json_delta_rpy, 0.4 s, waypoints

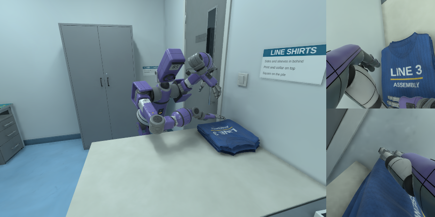R 418 223 847, 11 38 -92, 26 88 40, 29, tips 55 104 74, 27 143 97, 4 153 102, -17 145 98. L 484 77 1128, -35 37 -86, -92 -30 24, 96, tips 15 12 123, 21 -106 124, 4 -106 126, -12 -107 121. Base. Camera 1126 -679 1334, -80 52 -30, 55 83 -2

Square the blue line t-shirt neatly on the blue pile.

{"right": {"position": {"x": 13.4, "y": 44.2, "z": -6.2}, "rotation": {"roll": -0.5, "pitch": -0.1, "yaw": -0.2}, "grip": 0.30, "thumb": {"thumb_x": 0.7, "thumb_y": 0.1, "thumb_z": 0.0}, "index": {"index_x": 0.3, "index_y": -0.6, "index_z": 0.3}, "middle": {"middle_x": 0.1, "middle_y": 0.1, "middle_z": -0.2}, "ring": {"ring_x": 0.1, "ring_y": 0.1, "ring_z": -0.2}}, "left": {"position": {"x": 0.1, "y": 0.1, "z": -0.7}, "thumb": {"thumb_x": 0.1, "thumb_y": -0.4, "thumb_z": 0.4}, "index": {"index_x": -0.1, "index_y": 0.7, "index_z": 0.1}, "middle": {"middle_x": 0.0, "middle_y": -0.2, "middle_z": 0.0}, "ring": {"ring_x": 0.1, "ring_y": 0.4, "ring_z": 0.8}}}
